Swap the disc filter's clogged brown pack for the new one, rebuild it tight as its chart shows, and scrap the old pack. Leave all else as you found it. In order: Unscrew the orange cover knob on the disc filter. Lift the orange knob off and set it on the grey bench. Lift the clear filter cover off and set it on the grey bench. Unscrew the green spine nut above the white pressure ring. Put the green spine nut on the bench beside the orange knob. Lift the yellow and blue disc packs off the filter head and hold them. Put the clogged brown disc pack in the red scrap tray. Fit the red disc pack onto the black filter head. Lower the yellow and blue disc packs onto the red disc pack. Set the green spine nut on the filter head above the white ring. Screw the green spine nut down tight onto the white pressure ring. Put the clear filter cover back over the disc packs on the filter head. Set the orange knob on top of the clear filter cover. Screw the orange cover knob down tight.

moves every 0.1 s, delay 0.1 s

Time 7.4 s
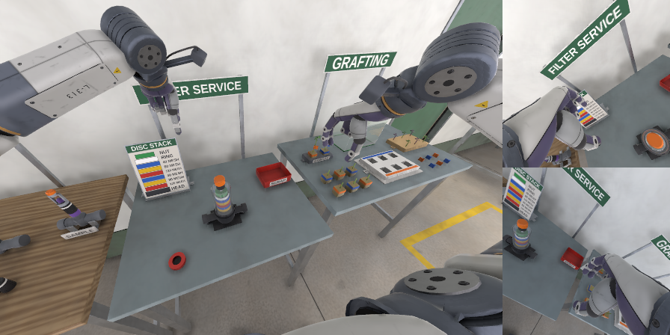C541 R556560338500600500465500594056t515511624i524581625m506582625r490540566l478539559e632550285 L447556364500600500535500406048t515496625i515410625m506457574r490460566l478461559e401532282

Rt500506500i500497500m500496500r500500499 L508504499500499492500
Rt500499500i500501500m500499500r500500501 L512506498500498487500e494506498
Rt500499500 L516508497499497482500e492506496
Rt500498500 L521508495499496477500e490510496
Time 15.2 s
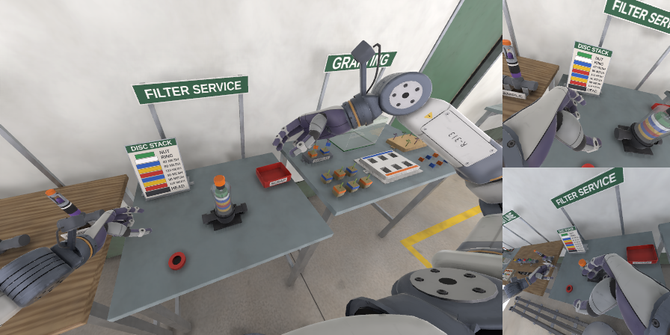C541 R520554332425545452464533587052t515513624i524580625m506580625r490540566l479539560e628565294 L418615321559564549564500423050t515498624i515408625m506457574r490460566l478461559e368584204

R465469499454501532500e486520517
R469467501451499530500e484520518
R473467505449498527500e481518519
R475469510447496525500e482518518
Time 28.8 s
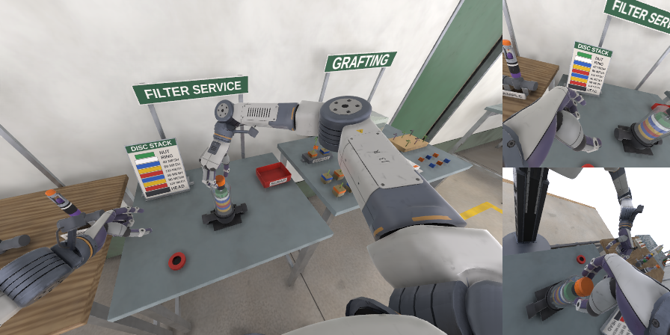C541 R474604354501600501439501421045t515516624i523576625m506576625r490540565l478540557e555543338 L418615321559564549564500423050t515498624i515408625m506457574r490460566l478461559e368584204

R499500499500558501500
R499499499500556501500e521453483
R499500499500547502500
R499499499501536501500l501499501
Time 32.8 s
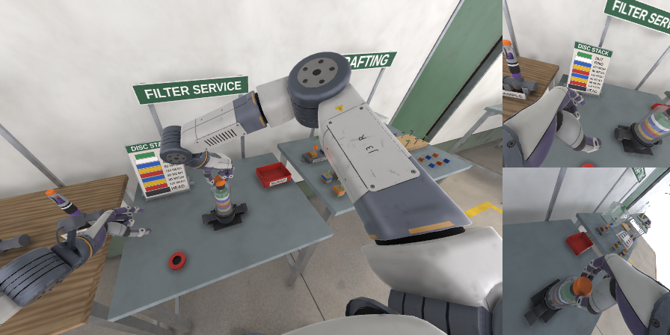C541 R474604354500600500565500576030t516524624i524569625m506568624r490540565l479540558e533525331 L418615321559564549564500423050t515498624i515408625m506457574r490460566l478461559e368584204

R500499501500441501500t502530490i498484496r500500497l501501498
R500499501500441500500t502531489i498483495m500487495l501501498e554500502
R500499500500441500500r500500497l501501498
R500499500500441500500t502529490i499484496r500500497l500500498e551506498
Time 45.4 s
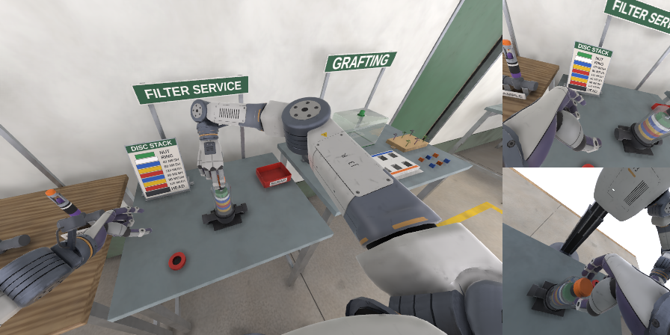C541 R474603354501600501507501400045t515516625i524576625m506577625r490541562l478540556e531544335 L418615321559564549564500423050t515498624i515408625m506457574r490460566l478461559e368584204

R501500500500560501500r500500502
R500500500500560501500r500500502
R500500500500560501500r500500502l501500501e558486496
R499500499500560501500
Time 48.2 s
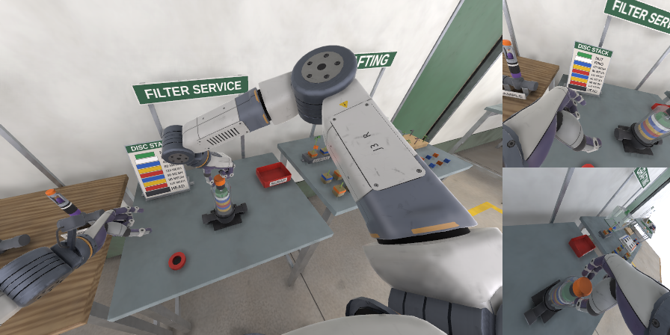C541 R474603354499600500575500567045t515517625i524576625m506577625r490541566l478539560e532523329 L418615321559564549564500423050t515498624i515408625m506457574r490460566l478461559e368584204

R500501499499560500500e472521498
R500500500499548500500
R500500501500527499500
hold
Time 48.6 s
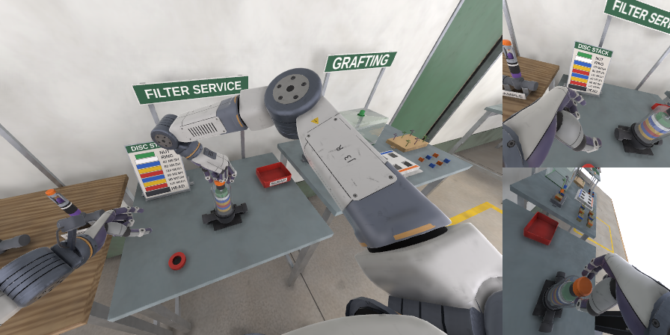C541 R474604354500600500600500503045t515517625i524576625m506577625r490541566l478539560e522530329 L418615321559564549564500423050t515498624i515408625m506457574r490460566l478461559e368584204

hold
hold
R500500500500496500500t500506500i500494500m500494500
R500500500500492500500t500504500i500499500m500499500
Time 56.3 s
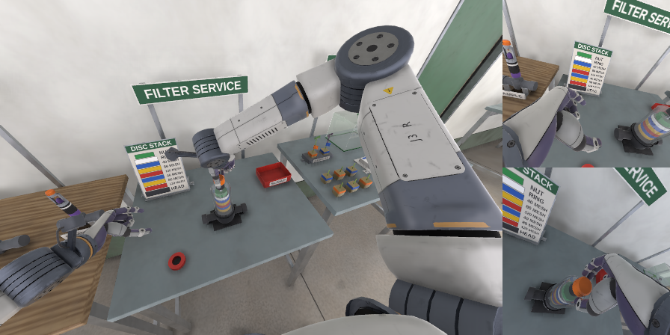C541 R474603354499600500505500600046t515517624i523577625m506577625r490541566l478539559e549517329 L418615321559564549564500423050t515498624i515408625m506457574r490460566l478461559e368584204

R500500499500560499500
R500501499499560499500
R500502500499561500500
R499501500499560500500
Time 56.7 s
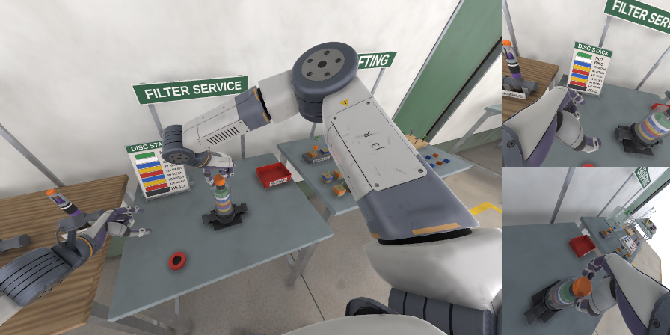C541 R474603354499600500574500567046t515517624i523577625m506577625r490541566l478539559e532521329 L418615321559564549564500423050t515498624i515408625m506457574r490460566l478461559e368584204

R500501500500559499500e472523499
R500500499500547499500
R500500500500527499500
R500500500500509500500
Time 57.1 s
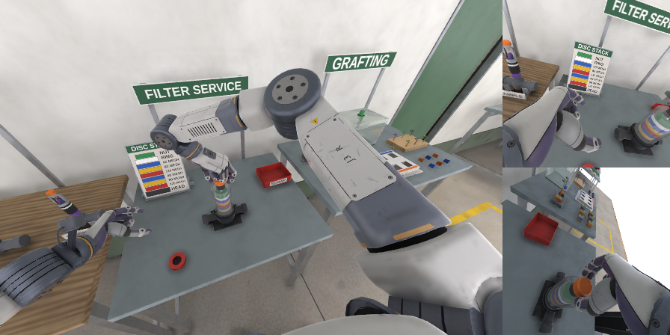C541 R474604354500600500600500503046t515517624i523577625m506577625r490541566l478539559e522530328 L418616321559564549564500423050t515498624i515408625m506457574r490460566l478461559e368584204

hold
hold
R500500500500497500500t500506500i500495500m500494500
R500500500500493500500t500503500i500499500m500499500
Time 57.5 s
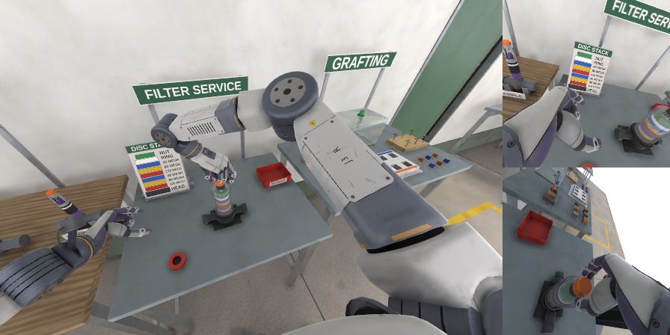C541 R473604354500600500600500500045t515517624i523577625m506577625r490541566l478539559e521531329 L418616321559564549564500423050t515498624i515408625m506457574r490460566l478461559e368584204

R501500500500485500500t500514498i500494500m500494499r500500499l501500499
R501500500500477500500t499504500m500495500r500500501l501500500
R500500500500462500500t499499500m500496500e513482498
R501499500500450500500t499497500i500496500m500496500
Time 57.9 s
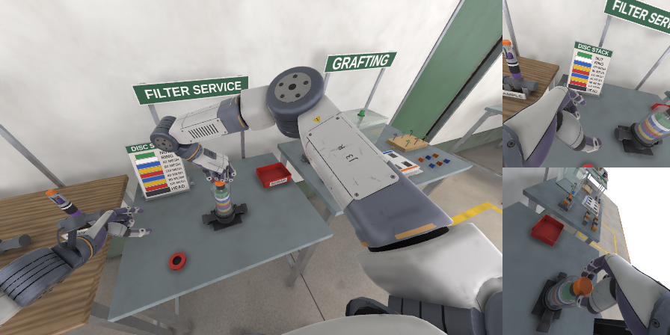C541 R474604354500600500597500522033t516523624i523571625m506571625r490541566l479539559e523530329 L418616321559564549564500423050t515498624i515408625m506457574r490460566l478461559e368584204

R501499500500442500500i501500500m500496500e534483504
R501499500500441500500t501514498i500495499m500495499r500500498l500500499e545496511
R500500500500440501500t502528493i499489497m499490496r500500497l500500497e552506514
R499500500500440501500t503535488i498484495m499486494
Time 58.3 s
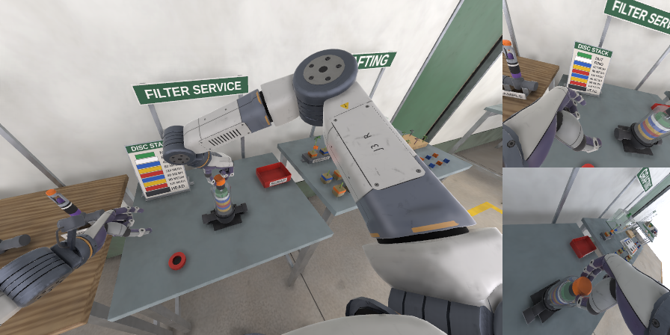C541 R474603354500600500548500588029t516525624i524570625m506567625r490541565l479539558e539525332 L418615321559564549564500423050t515498624i515408625m506457574r490460566l478461559e368584204

R499499501500440500500t502525492i498487496m500489495r500500497
R499499501500440500500t502520494i498489497m500492497r500500497l501501498e555502502
R499499500500440500500t502519495l501501498
R499499499500441501500t502518495i499490498m500492497r500500497l501501498e552508498
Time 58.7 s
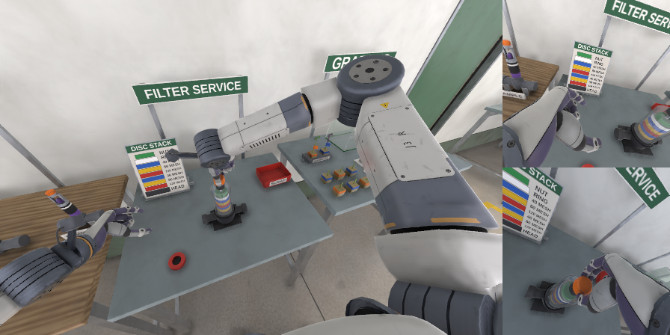C541 R474603354500600500482501598028t515526624i523570625m506567624r490540562l479540556e554526333 L418615321559564549564500423050t515498624i515408625m506457574r490460566l478461559e368584204

R499499499500445501500t502517495m500493497l500500498
R499499499500451501500m500492497r500501497l500500498
R499499498500456500500t502520494i499487497m500490497l500500498
R499499498500459500500t502523493i498486496m500489496r500501497l500501498
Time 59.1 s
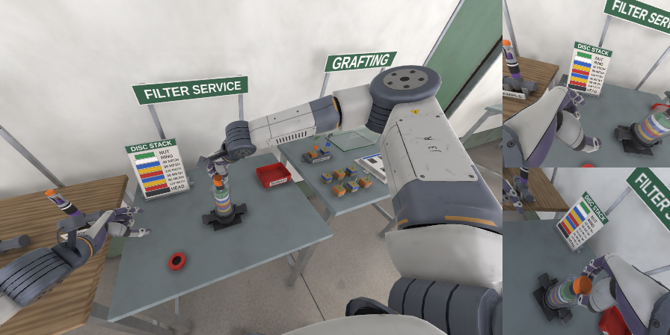C541 R474603354500600500424500565028t515526624i524570625m505568625r490541559l479540553e570529332 L418615321559564549564500423050t515498624i515408625m506457574r490460566l478461559e368584204

R499498498500461500500
R499498498499462500500r500501498e509534506
R499498498499459500500l500501499e504551509
R499498498499456500500r499501499e495560510
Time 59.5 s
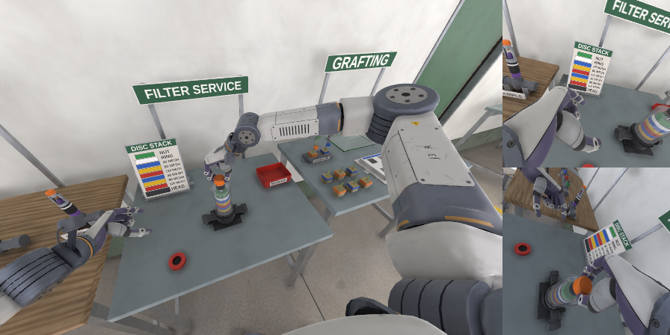C541 R474603355501600500402501519028t514526624i523570625m505568625r490542556l478541551e576537333 L418616321559564549564500423050t515498624i515408625m506457574r490460566l478461559e368584204

R500498498499451500500e484554509
R500498497499446500500t503522493
R500498497500442500500
R501498497500440500500
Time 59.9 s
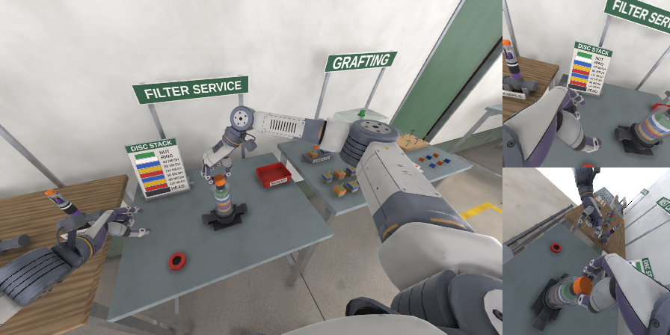C541 R474603355500600500410500456028t514526624i523570625m505568625r490542556l478542551e571556337 L418615321559564549564500423050t515498624i515408625m506457574r490460566l478461559e368584204

R501498497500449500500e451500505
R501497497500470499500
R502497497500488499500
Rt504522493i499488497m501490496r500501500
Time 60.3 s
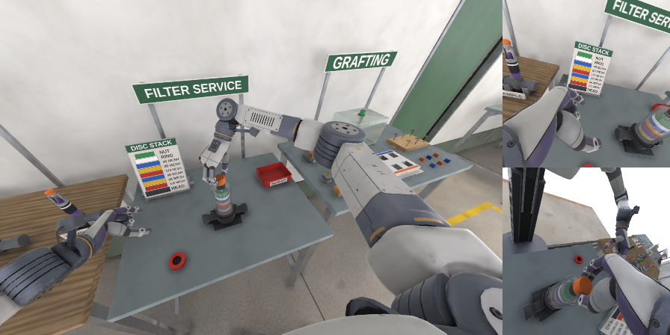C541 R474603354499600500447500415028t513526624i523569625m505567625r490542556l478542551e554558338 L419615321559564549564500423050t515498624i515408625m506457574r490460566l478461559e369584204

hold
R502498498500499499500
R502498498500491499500
R502498498501481499500t505521493i499489497
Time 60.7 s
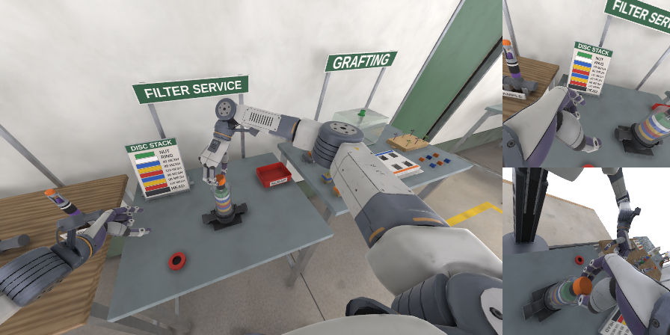C541 R473603354499600500448499415028t513525624i523569625m506567625r490543556l478542551e554558338 L419615321559564549564500423050t515498624i515408625m506457574r490460566l478461559e368584204

R502498498501467499500m500490496
R502498498501456499500
R502498498501448499500e450486494
R503498498501446499500t505522493e453477491
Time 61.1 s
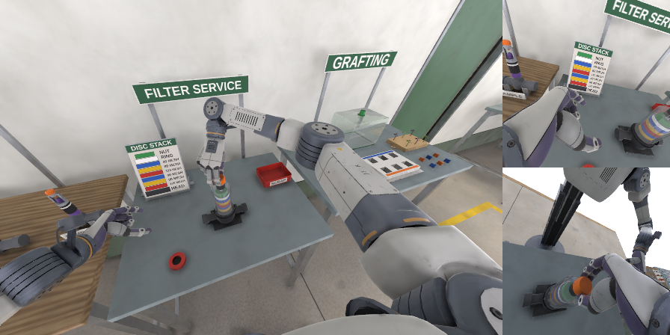C541 R473603354499600500490500400028t514525624i524569625m506567624r490543556l478542551e543558338 L418615321559564549564500423050t515498624i515408625m506457574r490460566l478461559e368584204

R503497499501447498500t505524493i498489497e457466488
R503497499501449498500e463462486
R503497500501464498500
R504497500501482499500e489483495
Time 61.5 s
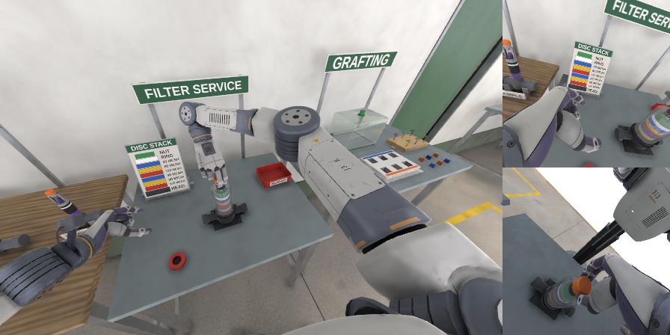C541 R473603354499600500558500419028t516525624i523569625m506566624r490543556l478542551e525546333 L419615321559564549564500423050t515498624i515408625m506457574r490460566l478461559e369584204

hold
hold
hold
R503497501501502499500t501515496i499493498m500495498
R503498501501505499500t500503500i500499500m500499500
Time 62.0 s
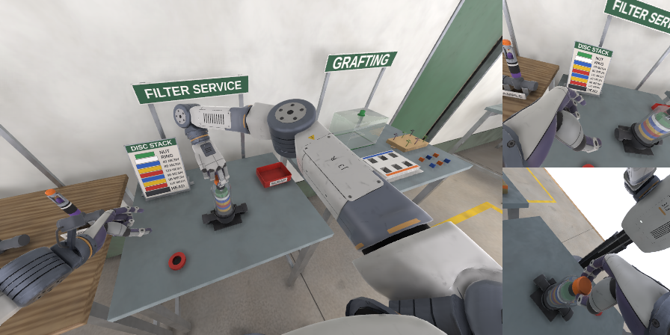C541 R473603354499600499562500421028t516524624i523569625m506566624r490543556l478542551e524544332 L418615321559564549564500423050t515498624i515408625m506457574r490460566l478461559e368584204

R503498501501513499500t500498500i500502500m500502500
R503498501501523499500t501496500i500504500m500504500
R503499501501538499500t501494500i500508500m500508500r500499501l500499501e523501508
R502500501501551499500t501495500i500506501m500508501r500500503l500500503
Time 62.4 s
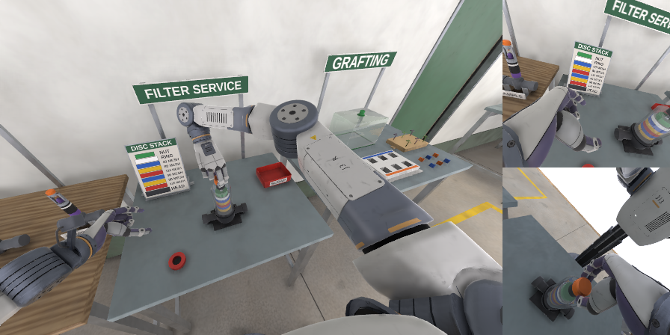C541 R473602354499600500545500411035t515520624i523571625m506569624r490543556l478542551e528545334 L418615321559564549564500423050t515498624i515408625m506457574r490460566l478461559e368584204

R502500501500558499500t500495500r500499504l500499504e549497510
R501500501500560500500t500499500m500503500r500497505l501498506
R501499501500560500500r500498506e560490505
R500499500500560500500t500501500m500501500r500500504l500499502
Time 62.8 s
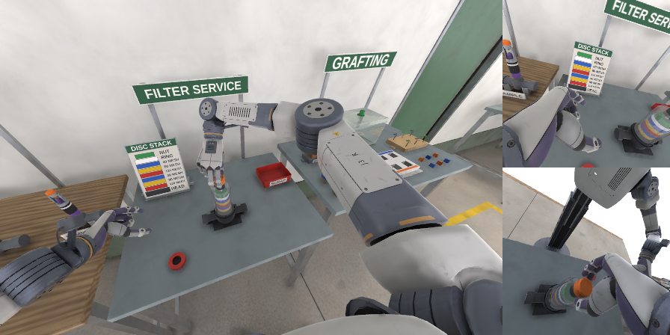C541 R474603354500600500483500401046t515515624i523576626m506576625r490542560l478541555e541545337 L418615321559564549564500423050t515498624i515408625m506457574r490460566l478461559e368584204

R501500500500561500500r500501503l500500502e557482497
R501501500500561500500r500500502
R501500500500560500500e543469488
R500500500500559501500e529458484
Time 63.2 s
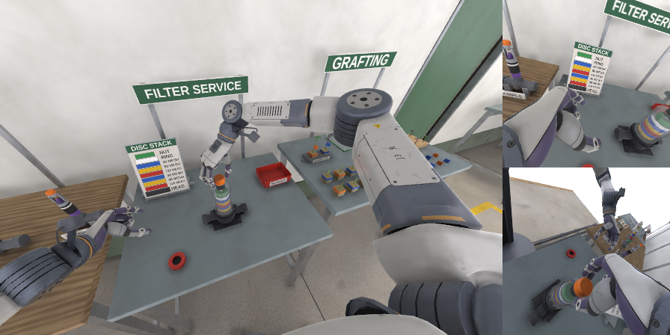C541 R474603354501600500419501442045t516516624i523576626m506577625r490541565l478540558e562539337 L418615321559564549564500423050t515498624i515408625m506457574r490460566l478461559e368584204

R499500499501557501500l501499501
R499501499501554501500e481425471
R500500499500543501500
R502499501500532500500e464445472
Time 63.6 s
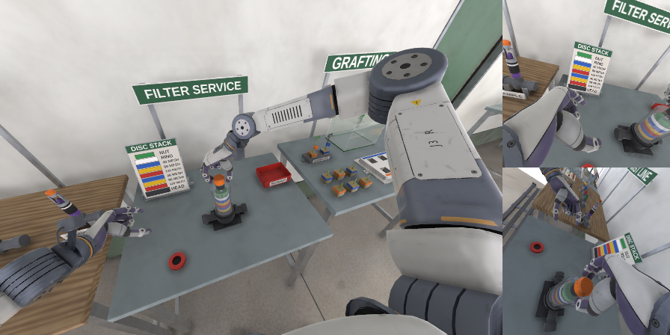C541 R473603354501600500401501512045t516516624i523576626m506577625r490540566l479539559e566519329 L418615321559564549564500423050t515498624i515408625m506457574r490460566l478461559e368584204

R502499501500523500500e477472483
R501500501500520500500e487486491
R501500501500519500500e491493495
R500500500500519500500e492494496
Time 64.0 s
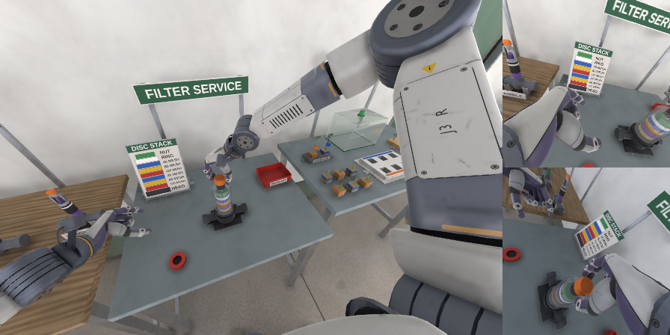C541 R474603354500600500411500545045t516516624i523576626m506577625r490540566l479539560e557505322 L418615321559564549564500423050t515498624i515408625m506457574r490460566l478461559e368584204

R499500499500524499500e496501501
R498500499500533500500e503513509
R499500501501541500500e504525517
R500500502501549501500e496533521
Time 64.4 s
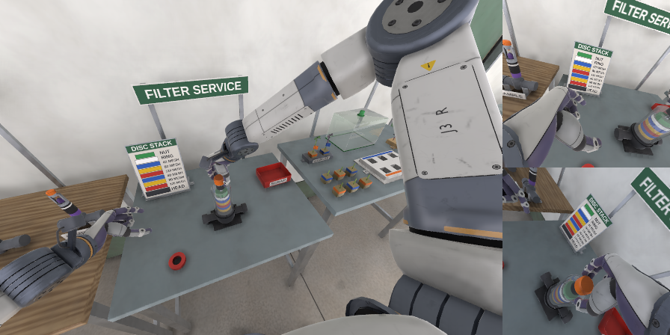C541 R474603354501600499429501571045t516516624i523576626m506577625r490540566l479539560e556505322 L418615321559564549564500423050t515498624i515408625m506457574r490460566l478461559e368584204

R500500502500555500500e484534521
R500500501500558500500
R499501499500559500500
R499500499500560499500e455521506
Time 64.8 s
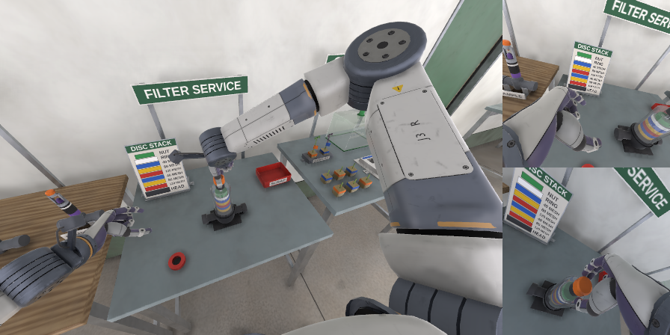C541 R473603354499600499489500599045t516516624i523576626m506577625r490540566l479539560e551516329 L418615321559564549564500423050t515498624i515408625m506457574r490460566l478461559e368584204

R500501499500560499500e460533509
R501502500499560499500
R501503500499558500500e461520499
R500501499500542500500
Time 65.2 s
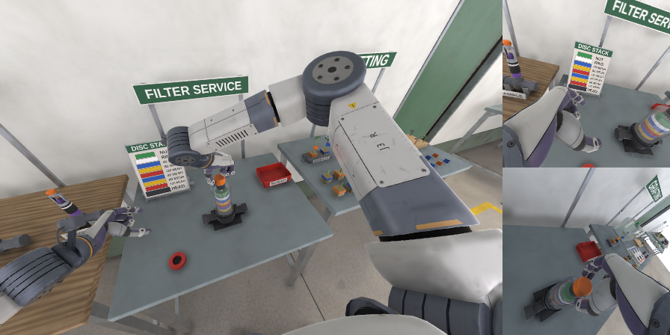C541 R474603355499600500562500578045t516516624i523576626m506577625r490540566l479539560e536526331 L418615321559564549564500423050t515498624i515408625m506457574r490460566l478461559e368584204

R499499498500520499500
R500499499500505499500
R501500500
hold
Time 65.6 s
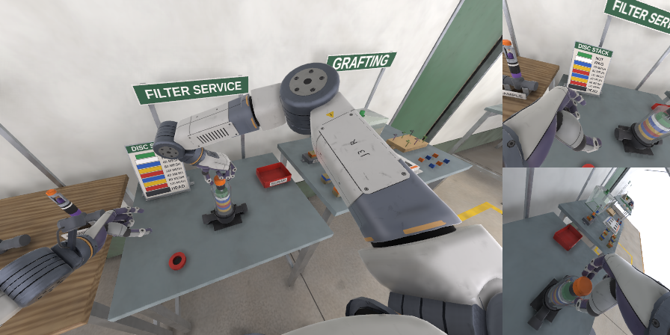C541 R474603354500600500587500550045t516516624i523576626m506577625r490540566l479539560e528528331 L418615321559564549564500423050t515498624i515408625m506457574r490460566l478461559e368584204

R500501501500499500500t499510500i501494499m500491500
R500501500500496500500t499511500m500489500
R500500500500491500500i500494500m500493500
R501500500500483500500t500498500i500496500m500496500
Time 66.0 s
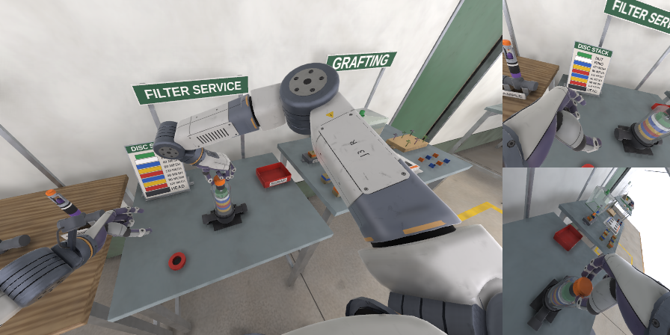C541 R474603354500600500586500551034t515522624i524572625m506570625r490540566l479539560e529528330 L418616321559564549564500423050t515498624i515408625m506457574r490460566l478461559e368584204

R501500501500473500500i500496501m500500499e516489500
R501499501500459501500t500505499i500498500m500497499
R500499500500449501500t501520495i499493498m500492497r500500498l500501498
R499498499500443500500t503532490i498487495m500486495r500500497l501500497e545489503
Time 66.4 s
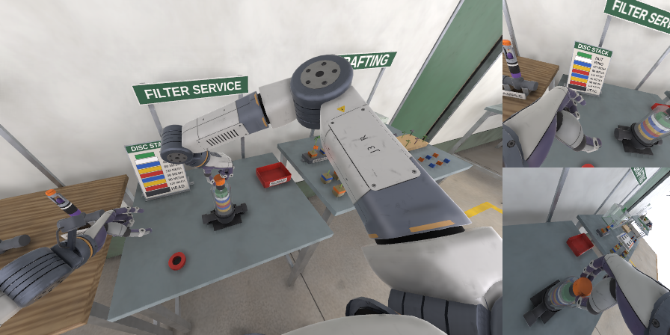C541 R474603355500600500565500576033t515521625i524569626m506568625r490540566l479539560e534525331 L418615321559564549564500423050t515498624i515408625m506457574r490460566l478461559e368584204

R500499499500442500500t503533489i498484495m499484494
R500498500500442500500t503530490r500500497l501500497e551497501
R500499500500443500500t504529490r500500497
R500499500500442500500t504527491i498486496m500486495l500500498
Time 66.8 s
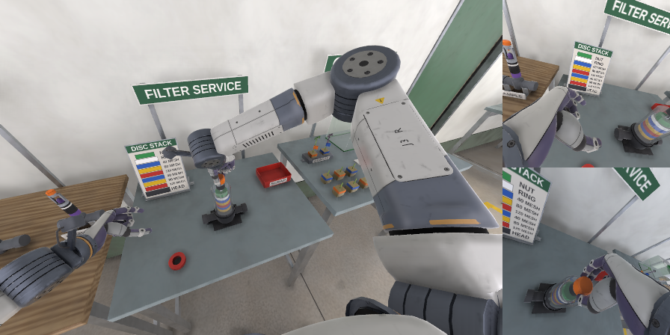C541 R474603354500600500495500600028t514525624i524569625m505567625r490540563l479539557e552523332 L418615321559564549564500423050t515498624i515408625m506457574r490460566l478461559e368584204

R500499500500450500500t503525492i498487496m501488495r500500497l500500498e542510499
R500499500500469501500t503522494i498488497m501489496l500501498
Rt503521494r500501497l500501498
Rt503520494i498489497m500490496l500501498
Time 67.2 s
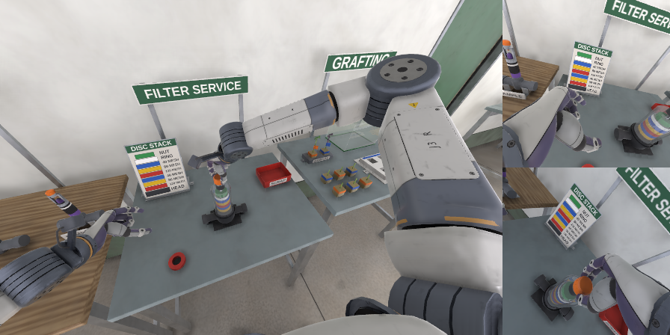C541 R474603354500600500437500577028t515525624i524569625m506567625r490540559l479540554e567525332 L418615321559564549564500423050t515498624i515408625m506457574r490460566l478461559e368584204

Rt502519495r500501498
R500500499t502518495i499490497r500501498l500501499
R500498499t502519495l500501499
R500497499i499489497r500501499
